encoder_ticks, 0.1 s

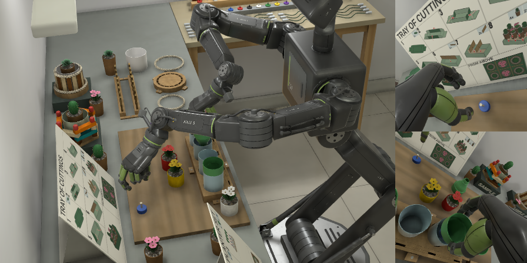R joints 106 22 -102 123 -115 88 -69, 414 -29 159, -3 1 -100, 99 -13 -3, 57, tips 15 10 125, 24 81 125, 6 82 125, -10 43 56, -22 42 51. L joints 101 23 -110 71 66 -67 80, 660 165 141, 1 1 -100, -92 -39 -2, 46, tips 16 -16 124, 23 -77 125, 6 -78 125, -10 -40 66, -21 -39 60. Torso joints 386. Base. Camera 707 1524 1301, -14 -80 -59, -98 20 -4
3249,2294,885,3443,738,3051,1261,57,15,10,125,24,81,125,6,82,125,-10,43,56,-22,42,51,3192,2310,793,2860,2801,1283,2958,46,16,-16,124,23,-77,125,6,-78,125,-10,-40,66,-21,-39,60,386,0,0,2048

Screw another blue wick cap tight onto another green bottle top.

3247,2293,883,3440,736,3050,1260,42,16,26,123,22,74,125,6,74,124,-10,43,56,-22,42,51,3192,2310,793,2860,2801,1283,2958,47,15,-16,124,23,-77,125,6,-78,125,-10,-40,66,-21,-39,60,386,0,0,2048
